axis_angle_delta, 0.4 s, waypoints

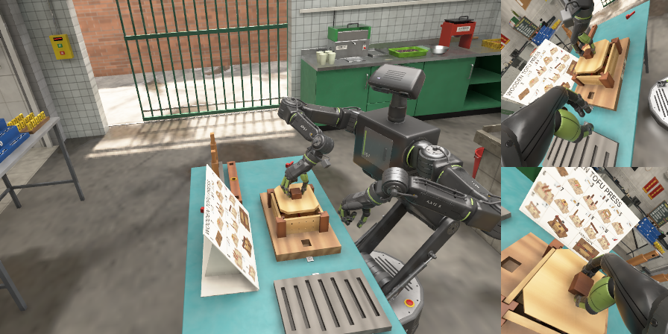R 457 -20 152, 0 -1 -100, 96 -26 0, 35, tips 15 22 124, 23 72 125, 6 72 125, -10 42 57, -22 41 51. L 403 270 196, 0 1 -100, -50 87 1, 19, tips 15 -30 125, 24 -64 126, 6 -64 125, -10 -41 66, -22 -39 59. Base. Camera 997 945 903, -30 -82 -49, -92 38 -6

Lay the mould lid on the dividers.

right position: -0.2 0.2 -1.4; rotation: 0.87 -0.15 0.47 1.4; gripper: 2.0; thumb: 0.2 1.9 -0.5; index: -0.1 -0.9 -0.2; middle: 0.0 -0.9 -0.3; ring: 0.0 -0.1 0.0; little: 0.0 0.0 0.0
left position: 0.0 0.0 0.0; rotation: 0.92 -0.39 -0.02 0.1; gripper: 1.9; thumb: 0.0 0.1 0.0; middle: 0.0 -0.1 0.0; ring: 0.0 0.0 0.0; little: 0.0 0.0 0.0
base: 0.0 0.0 0.0
